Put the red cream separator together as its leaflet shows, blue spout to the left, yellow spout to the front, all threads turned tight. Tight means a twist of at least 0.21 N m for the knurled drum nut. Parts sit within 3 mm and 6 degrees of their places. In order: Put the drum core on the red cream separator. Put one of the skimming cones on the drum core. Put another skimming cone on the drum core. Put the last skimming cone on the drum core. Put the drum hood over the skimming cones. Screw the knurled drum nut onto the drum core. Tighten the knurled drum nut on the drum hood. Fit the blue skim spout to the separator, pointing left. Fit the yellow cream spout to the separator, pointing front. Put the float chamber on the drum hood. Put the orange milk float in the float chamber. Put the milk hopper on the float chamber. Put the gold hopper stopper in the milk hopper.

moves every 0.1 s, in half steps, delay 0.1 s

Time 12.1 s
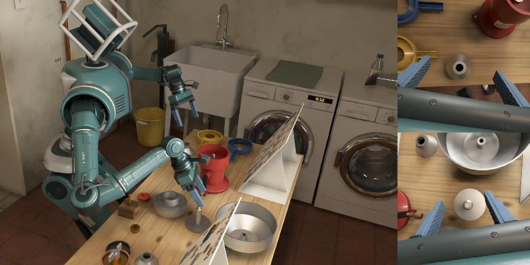C528 R517703516550586496493500400070e430683481 L502686630536590476444500417110e470665711

R493550498498500504500
R494566499
R497566500
R500560500e482524512
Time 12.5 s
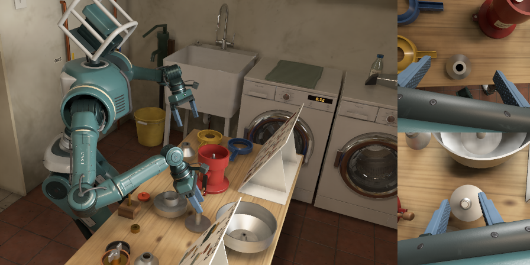C528 R516715515549587495493499400041e426686483 L502686630536590476444500417110e470665711

R500548500
R500528500
hold
hold
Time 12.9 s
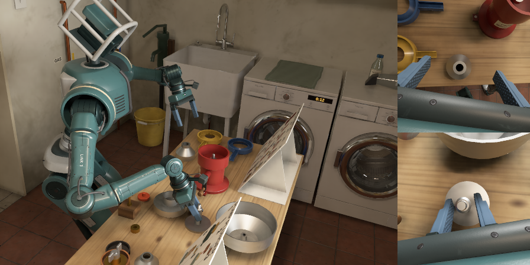C528 R516722515549587495493499400036e424689484 L502686630536590476444500417110e470665711

hold
R500498500500500500478
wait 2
R500500500
hold
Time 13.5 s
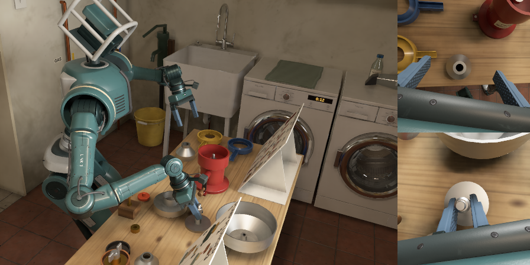C528 R516722515549587495493499400022e424689484 L502686630536590476444500417110e470665711

hold
R500500500500500500492
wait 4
R501476504
R503448513500498500500
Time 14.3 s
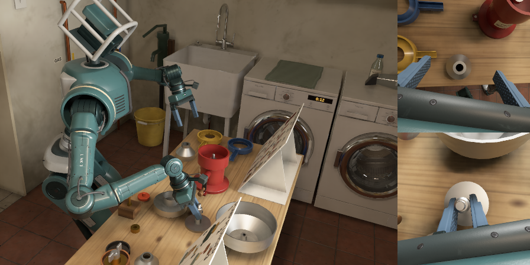C528 R516720516549587496493499400022e425688484 L502686630536590476444500417110e470665711

R506424531500496500500
R510416548500494500500
R513414558500494500500
R513412561500494500500e583488521
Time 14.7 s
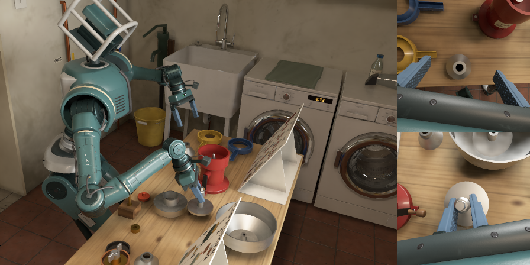C528 R519703525549587497496499400022e437687486 L502686630536590476444500417110e470665711

R513414564500494500500e585464514
R514416566499492498500e584444510
R516422572499492498500e585438514
R517430579502492499500e584440525
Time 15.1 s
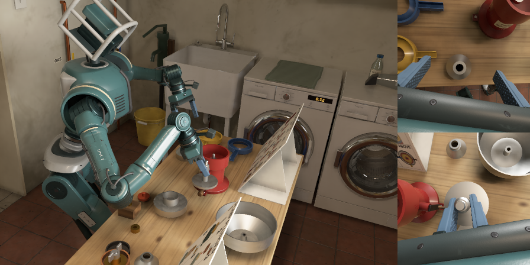C528 R522686539549587499501498400022e456677489 L502686630536590476444500417110e470665711

R517444589502494499500e583442536
R519460595500494500500e577440539
R521476601500492500500e571444548
R520490602502492499500e560446547
